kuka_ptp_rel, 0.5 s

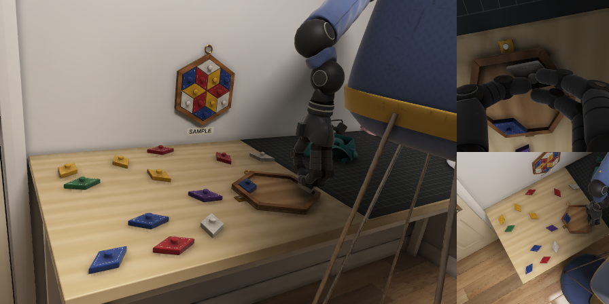R joints 83 40 -126 139 -64 -34 31, 383 -199 844, 1 0 -100, -88 48 0, 2, tips 0 -14 158, 15 13 161, -15 8 159. Torso joints 833. Base. Camera -49 601 1216, 62 -71 -34, -72 -69 12

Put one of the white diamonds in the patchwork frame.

PTP_REL {A1 -0.84, A2 0.05, A3 0.05, A4 -0.84, A5 0.56, A6 -0.40, A7 0.16}
GRIP(0.0)
